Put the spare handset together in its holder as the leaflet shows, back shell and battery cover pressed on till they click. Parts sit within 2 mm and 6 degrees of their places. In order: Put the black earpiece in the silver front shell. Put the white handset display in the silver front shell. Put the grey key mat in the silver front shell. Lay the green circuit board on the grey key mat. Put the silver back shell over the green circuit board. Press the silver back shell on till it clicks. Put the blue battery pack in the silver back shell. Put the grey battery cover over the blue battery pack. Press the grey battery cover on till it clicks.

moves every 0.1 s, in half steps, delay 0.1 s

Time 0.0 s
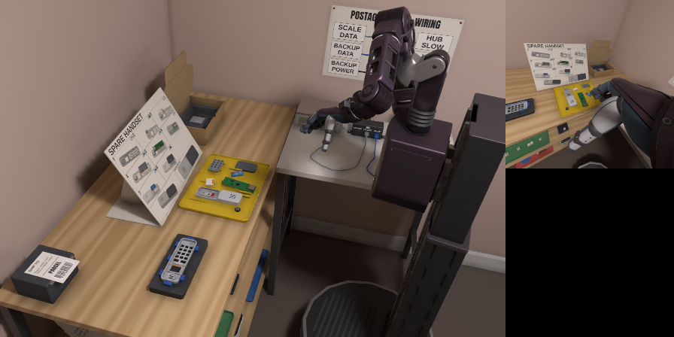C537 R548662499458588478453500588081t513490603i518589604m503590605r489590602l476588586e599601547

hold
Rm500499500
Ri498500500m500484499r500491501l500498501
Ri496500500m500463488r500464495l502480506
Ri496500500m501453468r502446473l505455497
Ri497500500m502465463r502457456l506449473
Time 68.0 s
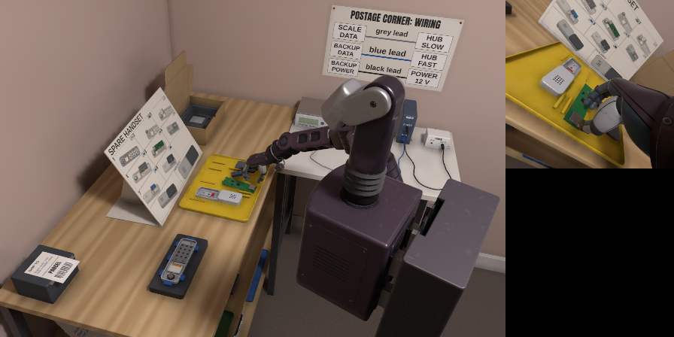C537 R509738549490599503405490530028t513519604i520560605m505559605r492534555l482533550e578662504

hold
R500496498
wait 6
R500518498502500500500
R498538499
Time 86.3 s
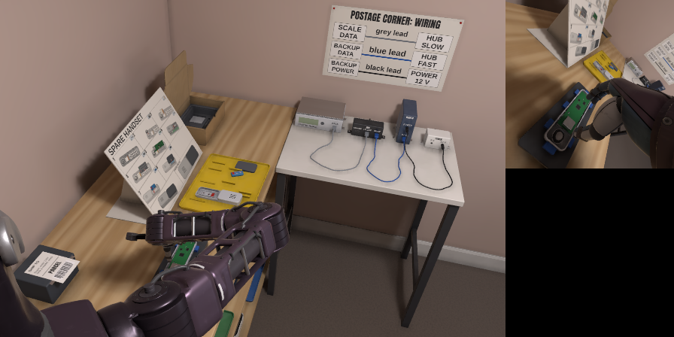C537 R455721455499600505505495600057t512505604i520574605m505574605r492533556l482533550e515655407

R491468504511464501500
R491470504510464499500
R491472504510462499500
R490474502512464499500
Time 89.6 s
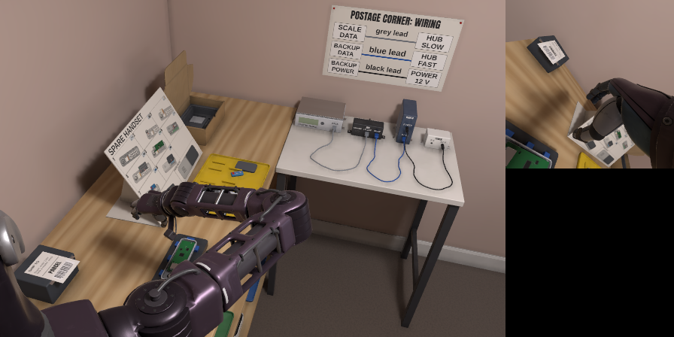C537 R442701458489592538406478526057t512504604i520574605m505574605r492533556l482533550e522644403

B496493503
R500500498 B492484506
B487476510
B483467513
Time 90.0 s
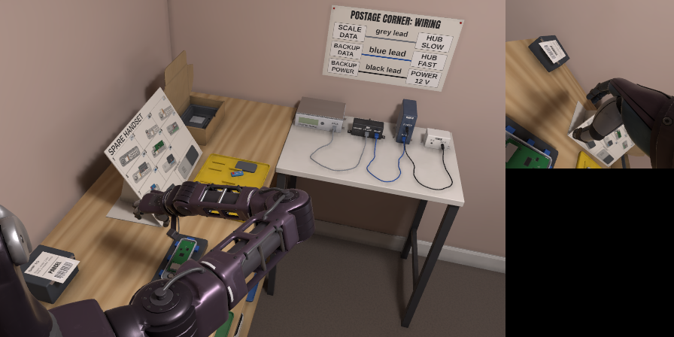C537 R446701459489592538406478525057t512504604i520574605m505574605r492533556l482533550e527644405

B480460516
B477454519
B474450521
B472445523
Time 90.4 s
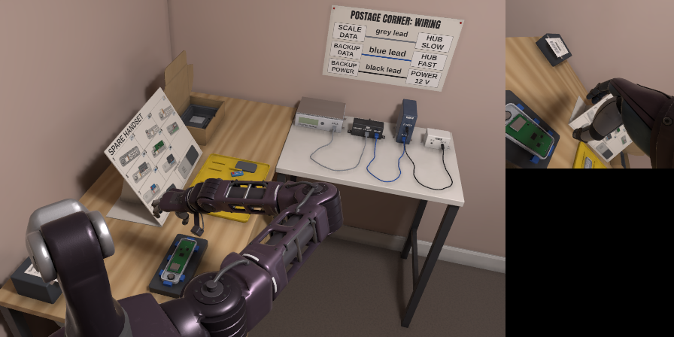C537 R459701462487592537404478520057t512504604i520574605m505574605r492533556l482533550e543644412

B471442524
B470439524
B469439524
B470440525
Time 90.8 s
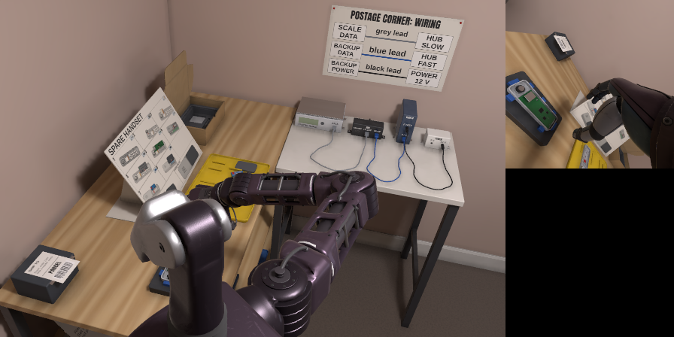C537 R478701467484592536403478512057t512504604i520574605m505574605r492533556l482533550e563644423

B471442524
B472445522
B474449520
B477455519
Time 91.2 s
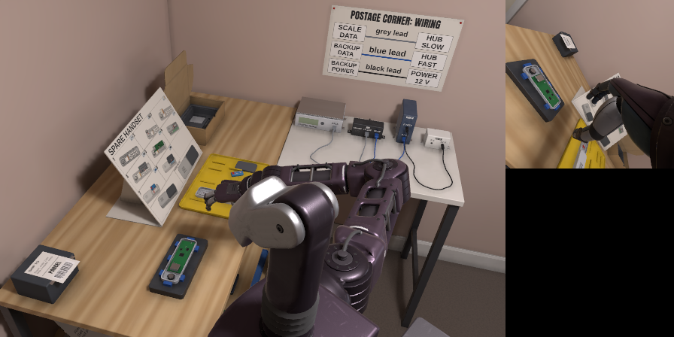C537 R493701472481592535403478505057t512504604i520574605m505574605r492533556l482533550e581644434

B481462516
B484468513
B488476510
B491484507
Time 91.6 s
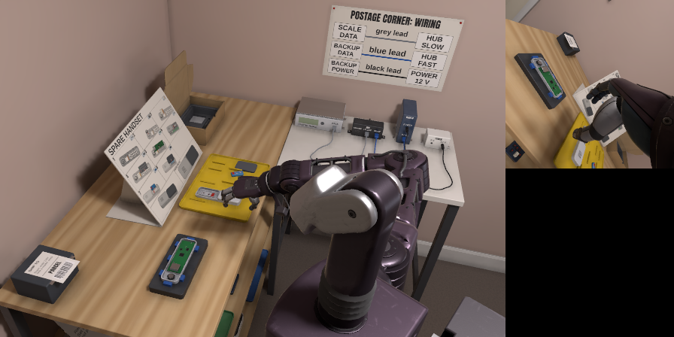C537 R500701476480592534402478502057t512504604i520574605m505574605r492533556l482533550e591644442

hold
B500496502
B503491503
B506482507
